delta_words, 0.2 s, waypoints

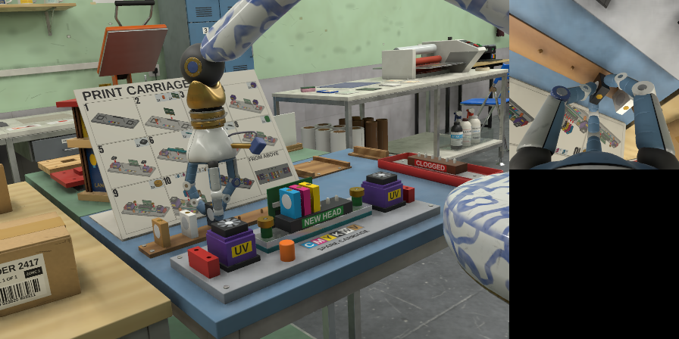R -89 277 842, 0 100 0, -80 1 -60, 21, tips 0 -4 144, 23 12 146, -23 12 146. Base. Camera 304, -2 24 97, 100 8 0

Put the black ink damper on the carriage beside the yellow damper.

R right 1 up 9 tipaway 0 close 15t500514492i477488488m523488488 B500500500
